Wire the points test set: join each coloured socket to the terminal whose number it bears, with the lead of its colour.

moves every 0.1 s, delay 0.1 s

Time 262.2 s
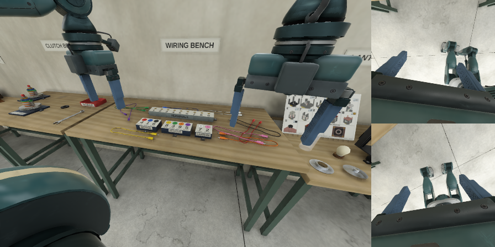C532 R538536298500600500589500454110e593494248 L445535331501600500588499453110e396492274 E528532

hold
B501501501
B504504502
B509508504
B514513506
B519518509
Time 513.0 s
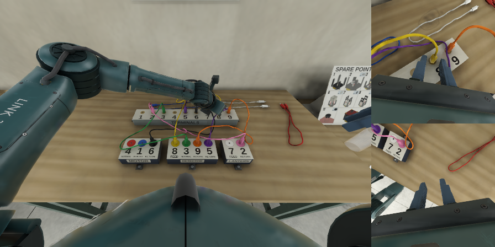C546 R603558304478594525574500567030e634548230 L536590360549571550571501429028e442522310 E500546

L481473492497503518500
L479476493496503519500
L476478495496503519500
L474480496495503519500
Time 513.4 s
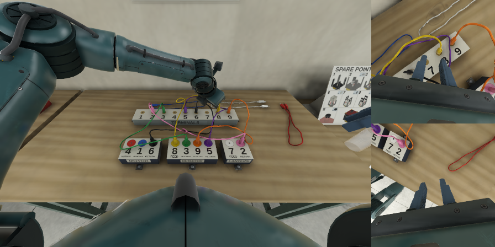C546 R603558304478594525574500567030e634548230 L528579357532583546566516426028e443511306 E500546

L473482497495504519500
L475484498495504517500
L483491499497502511500
hold
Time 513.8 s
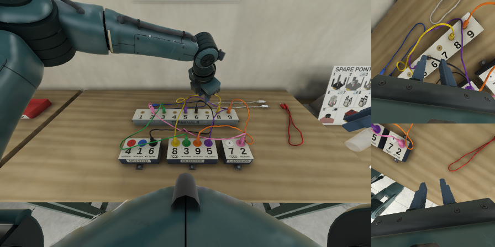C546 R602558304478594525574500567030e634548230 L517572356512591539556526421028e443506305 E500546

hold
hold
L500500500
B501500500
B510500500
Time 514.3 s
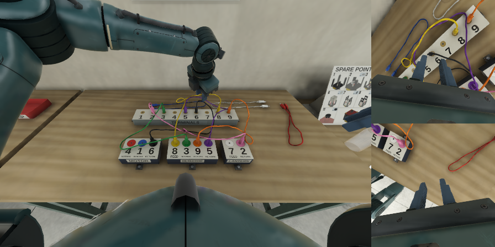C546 R602558304478594525574500567030e634548230 L516571356510592539556527421028e443506305 E500546

B525500500
L500502502499500500500 B538501500
B540501500
B531501500
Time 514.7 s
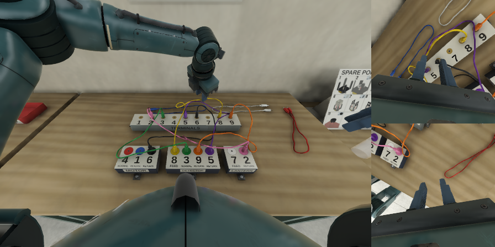C546 R603558304478594525574500567030e634548229 L516572356510592538556526421028e444507304 E500546

B515500500
hold
hold
hold
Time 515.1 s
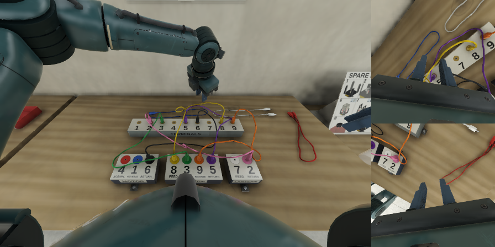C546 R602558304478594525574500567030e634548230 L516571356510592538556527421028e444507305 E500546

L500500501
hold
hold
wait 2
L492493501
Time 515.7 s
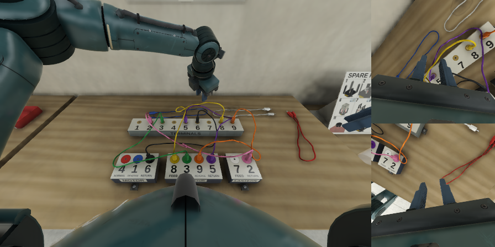C546 R602558304478594525574500567030e634548230 L516571356510592538556527421028e444507305 E500546

L483487502500500501500
L473487504498501506500
L469493505495503513500
L469497505493504517500
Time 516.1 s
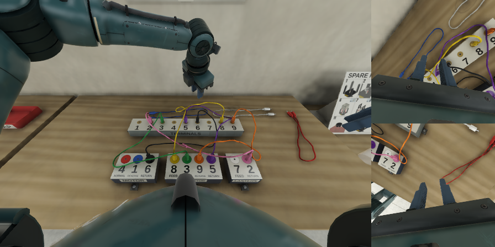C546 R603558304478594525574500567030e634548230 L508567357506593537553528420028e439505304 E500546

L471500504492505518500
L472503503492505517500e511500500
L472505504492504517500
L472506504491504517500
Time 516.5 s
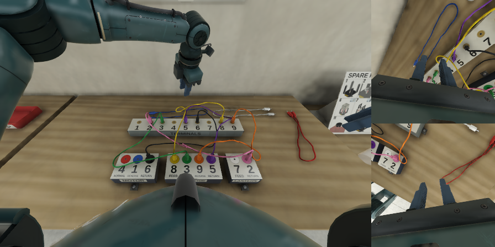C546 R603557304478594525574500567030e634548230 L496567359484595527539531413028e443505304 E500546

L472509504490504517500
L474511504490504517500
L475514504489504517500
L477516503489504516500
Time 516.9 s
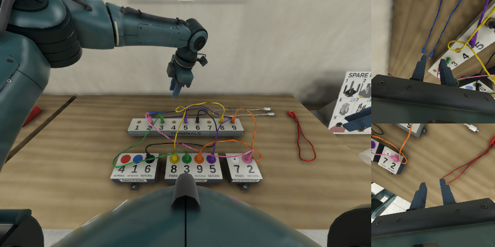C546 R603557304478594525574500567030e634548230 L485571361463592515527526407028e449510306 E500546

L479518503489504515500
L481520502488504515500
L484523502487503515500
L488526502487503515500
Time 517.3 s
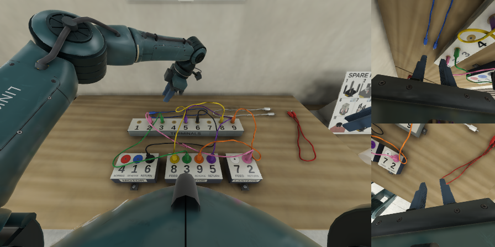C546 R603557304478594525574499567030e634548230 L477578362446584504517516403028e454518308 E500546

L492526502488503513500
L496524500491502509500
L498520500495501506500
L498512500498500503500
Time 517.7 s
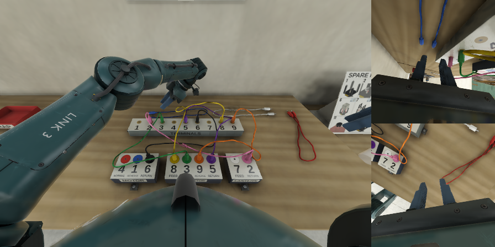C546 R602557304478594525574500567030e634548230 L473590362431572492512501401028e468536307 E500546

L499505500
hold
hold
L487510500
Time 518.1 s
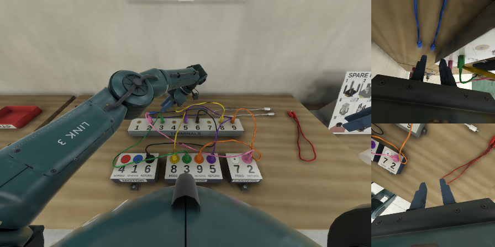C546 R603557304478594525574500567030e634548230 L472593362430571492512500401028e469538307 E500546

L474519499500499500500
L466524498500498500500
L469523498500498500500
L480520498
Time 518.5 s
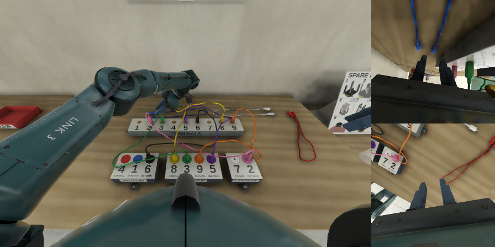C546 R603557304478594525574500567030e634548230 L462600362430570491513500401028e457538310 E500546

L491517499
L498514499
L499510500
L500505500
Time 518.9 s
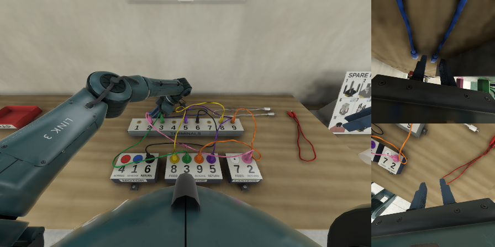C546 R603557304478594525574500567030e634548230 L458607361430571490514500401028e455541310 E500546

hold
L500503500500500499500
hold
hold
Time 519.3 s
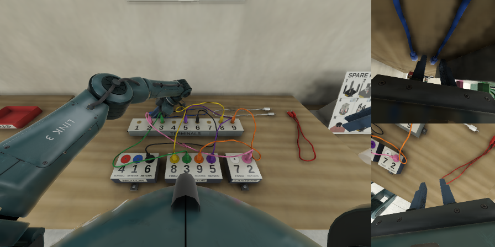C546 R602557304478594525574500567030e634548230 L458607361430571490514500401028e455541310 E500546

L500502500
L500501500500500500471
hold
hold
L499501501
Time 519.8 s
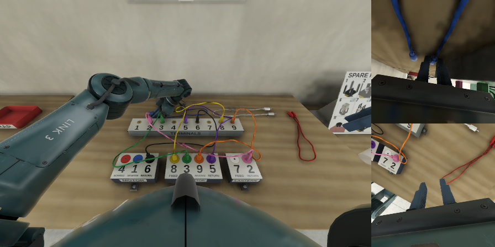C546 R602557304478594525574500567030e634548230 L458607361430571490514500401014e455541310 E500546

hold
hold
L503490501
L506480501500500498500
L508473501502500493500
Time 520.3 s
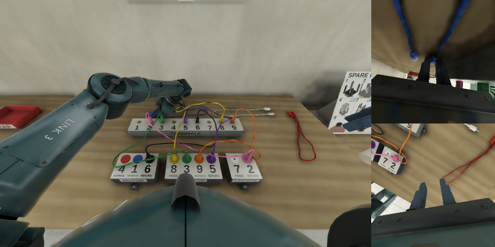C546 R603557304478594525574500567030e634548230 L459604361430571490514500401013e455538310 E500546

L507472500504499487500
L506473500505499483500
L505475499504500482500
L505476499504500482500
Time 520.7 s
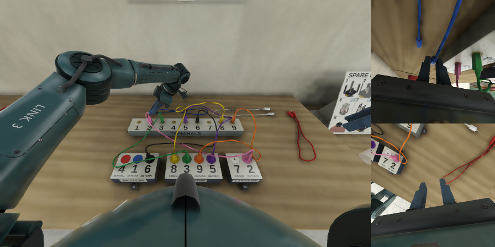C546 R603557304478594525574500567030e634548230 L461594361442581493515503401013e446529311 E500546

L504476498504499481500
L502476498505499481500
L501476497505499481500e463483490
L500476496504499481500e463486488
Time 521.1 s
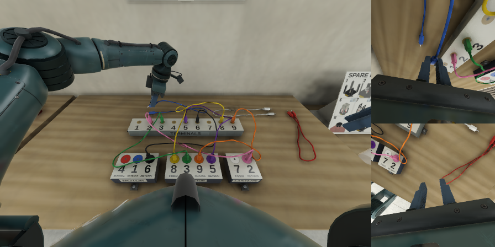C546 R603557304477594525574500567030e634548230 L463583361469595500517506402013e426518307 E500546

L499476495503499481500e463491487
L497478494504499481500e462494485
L495479492504499481500
L492480490504499481500
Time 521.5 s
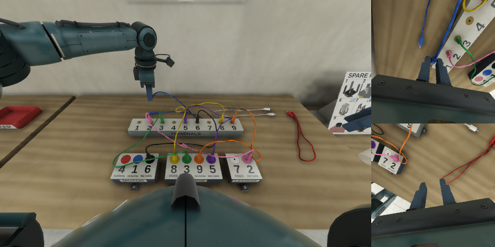C546 R602558304477594525574500567030e634548230 L463573358497600506520506402013e410515300 E500546

L488483488503500481500
L485490487503500481500
L482497486503499481500
L482505486503499481500
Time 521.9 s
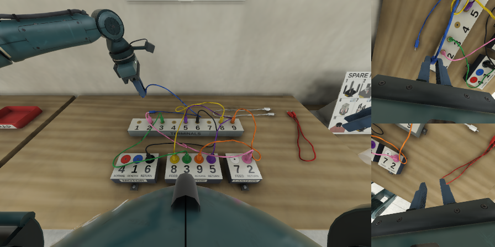C546 R603558304477594525574500567030e634548230 L458566354521597511522506403013e396518293 E500546

L483511487503500481500
L486517489502500481500
L488521491502500481500
L491523493502500481500e480523475
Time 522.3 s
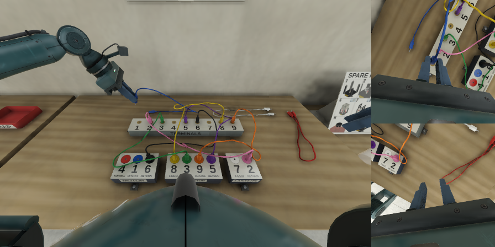C546 R603557304477594525574500567030e634548230 L451571348549586515525503403013e379531277 E500546

L493524495502500482500e485521479
L496524497502500486500e491516486
L498522499501499492500
L499513499
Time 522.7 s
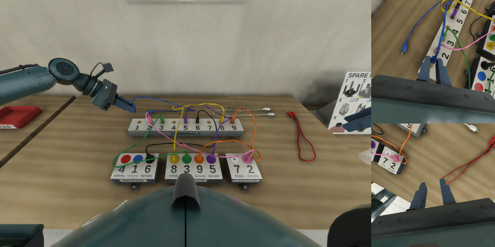C546 R603557304478594525574500567030e634548230 L448581346567572518526500403013e374538271 E500546

L500504499500500499500
hold
hold
hold
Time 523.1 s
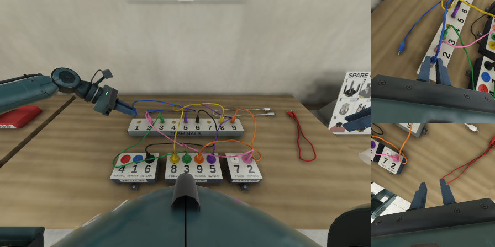C546 R603557304478594525574500567030e634548230 L448583346568571518526500403013e374538271 E500546

L502508501
L503515501
L502516501
L500510501
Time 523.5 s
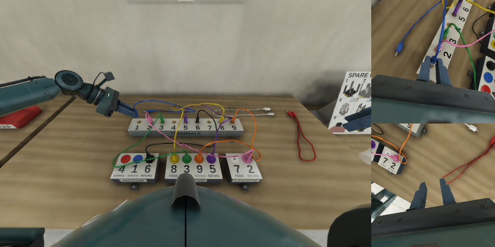C546 R602557304478594525574500567030e634548230 L449587346568571518526500403013e375540271 E500546

L500505500
hold
hold
hold
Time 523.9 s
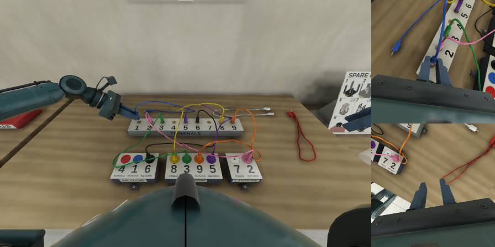C546 R602557304478594525574500567030e634548230 L449589347568571518526500403013e375540272 E500546

L499501500
L499502500
L499504500
L500506500
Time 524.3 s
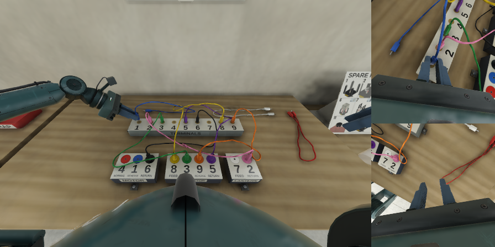C546 R602557304478594525574500567030e634548230 L448589346568571518526500403013e375540272 E500546

L500508500
L500509500
L500508500
hold
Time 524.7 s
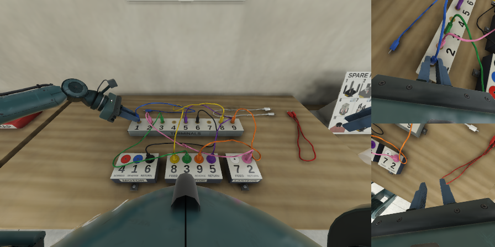C546 R602557304478594525574500567030e634548230 L448592347568570519526500403013e375542272 E500546

hold
L500507500
L500510500
L500513500
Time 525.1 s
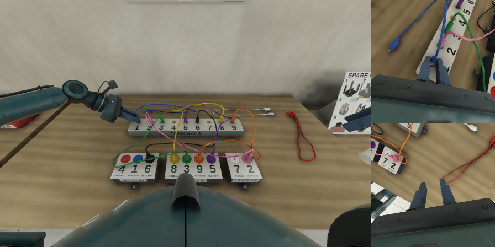C546 R602557304478594526574499567030e634548230 L448592347569570519526500403013e375542272 E500546

L500515500
L500513500
hold
hold
L500505500
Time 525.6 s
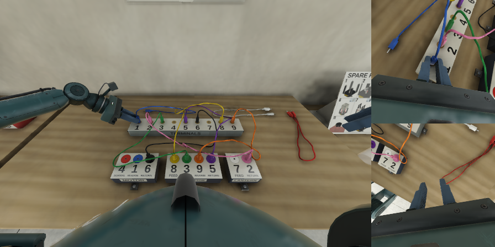C546 R602557304478594526574499567030e634548231 L448594347569569519526500403013e375543272 E500546

L500500500
L500498500
hold
hold
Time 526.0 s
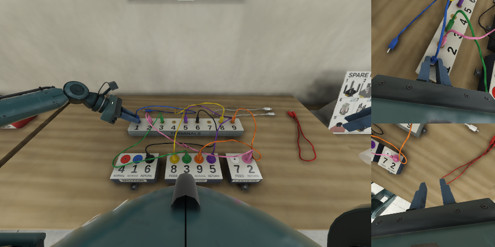C546 R603557304478594525574500567030e634548230 L448593346568571518526500403013e375542271 E500546

hold
L500498500500500500516
hold
L500499500
hold
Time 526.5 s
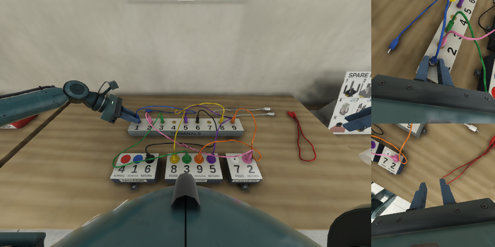C546 R602557304478594525574500567030e634548230 L448593347568571518526500403028e375542272 E500546

L499499500
L495490499
L491479498501500501500e496490494
L489473499502501507500
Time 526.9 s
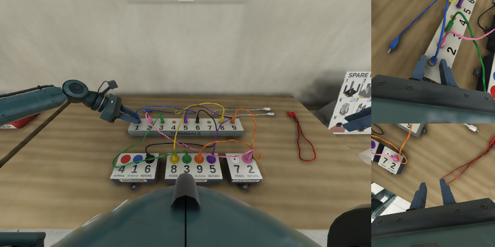C546 R602557304478594525574500567030e634547230 L447590346568571518526500403029e374540270 E500546

L490472501503501514500
L493473504504502518500
L496474507504502520500
L500476510503502520500
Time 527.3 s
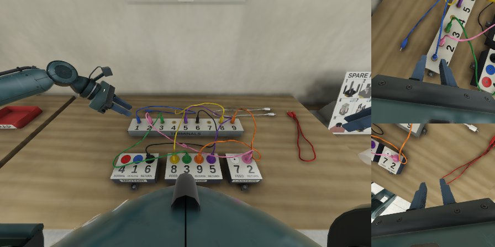C546 R602558304478594525574500567030e634548230 L443579347553582521523510403029e375533273 E500546

L503478512503503520500
L507481515502503520500e523475526
L510484517502503520500
L513488518502503520500
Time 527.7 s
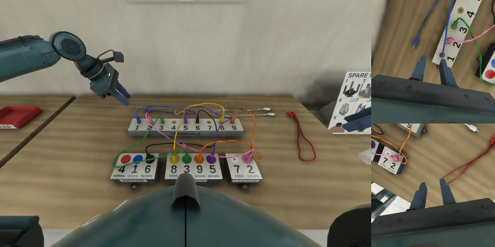C546 R603557304478594525574499567030e634548230 L445570352528593522515519403029e385523283 E500546

L515493518501503520500
L516498519500503520500
L517502519500503520500
L517506518499504519500
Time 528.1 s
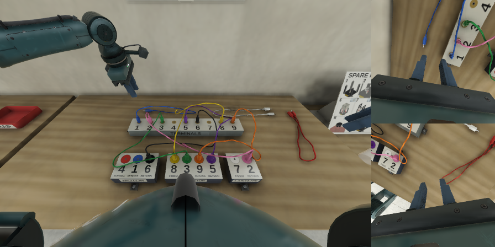C546 R602557304478594525574499567030e634548230 L452568360501597522504522403029e401517296 E500546

L516509516499504519500
L515512515499503520500e547495520
L514514514498503520500
L513515513497503520500
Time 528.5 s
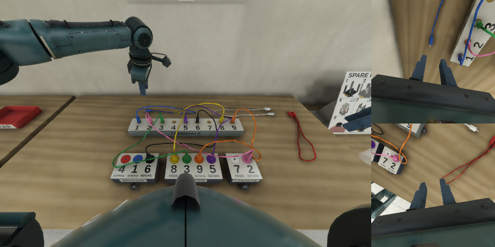C546 R603557304478594525574499567030e634548230 L458573367474594521493520402029e421515305 E500546

L512518511497503519500
L510521509497503519500
L508522507496503520500
L507523505495502520500
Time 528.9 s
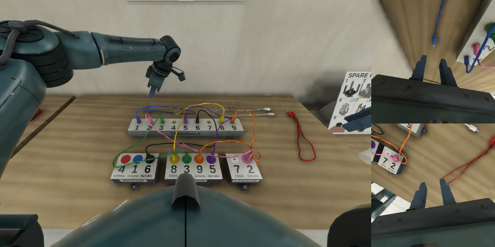C546 R602558304478594525574500567030e634548230 L462579371453586518485513402029e436520309 E500546

L506523504495502518500
L504522503497502513500
L502520501498501508500
L500512500
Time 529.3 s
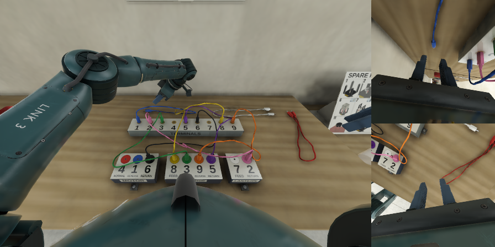C546 R602558304478594525574500567030e634548230 L464589373433573515480501402029e453531310 E500546

L500504500500500501500
L500500501
hold
hold
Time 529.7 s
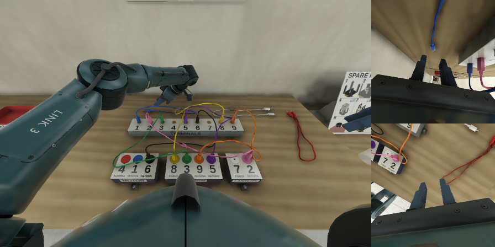C546 R603558304478594525574500567030e634548230 L465592373431571514480500402029e456534310 E500546

L487510503500497500500
L474519505500494500500
L466525507500492500500
L469524506500493500500
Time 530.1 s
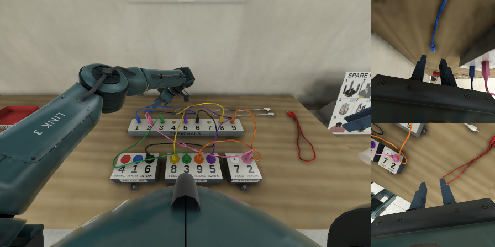C546 R603558304478594525574500567030e634548230 L458598375430571510485500401029e453539311 E500546

L480521504500496500500
L491516502
L498512500
L500510500500500500500
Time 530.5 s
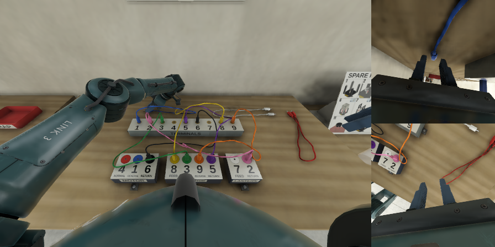C546 R603558304478594525574500567030e634548230 L450605376430571507491500400029e453544310 E500546

hold
hold
hold
L500502500
L499501500500500500471
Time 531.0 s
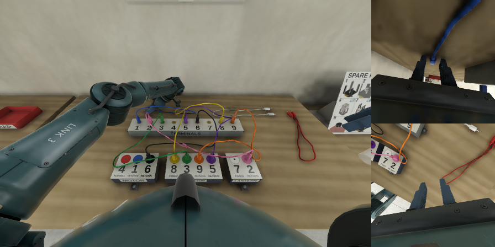C546 R602558304478594525574500567030e634548230 L450607376429571507491500400029e454546310 E500546

hold
hold
hold
hold
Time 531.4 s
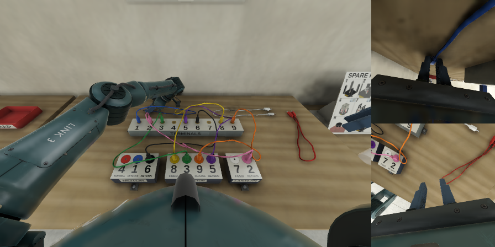C546 R602558304478594525574500567030e634548230 L450607376429570507491500400013e454546310 E500546

hold
L504491500e502490500
L507479498500500498500
L511468495500500493500
L511464492500499487500
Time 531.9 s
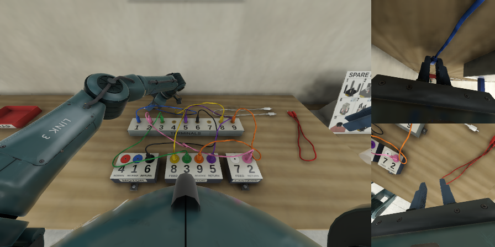C546 R602557304478594525574500567030e634547230 L453599375432573507491501400013e451538311 E500546

L510463489500499483500
L510465486500500481500
L509467481499500480500
L508469478499499480500e458473490
